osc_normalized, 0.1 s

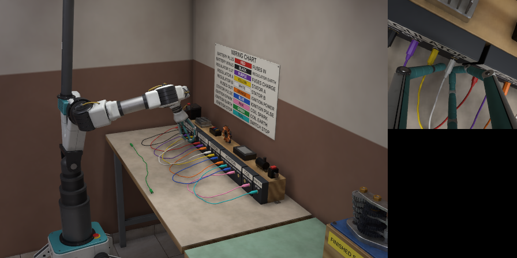R 686 -61 52, 38 -7 -92, -17 -99 0, 11, tips 0 -23 200, 6 3 200, -5 3 200. Base. Camera -430 -2183 997, 44 83 -34, 88 -47 0

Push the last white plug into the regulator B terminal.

[-0.026, 0.006, 0.000, 0.005, 0.071, -0.098, 0.97, 0.000, 0.017, 0.000, -0.011, -0.004, 0.003, 0.000, 0.000, 0.000, 0.000, 0.000, 0.000]
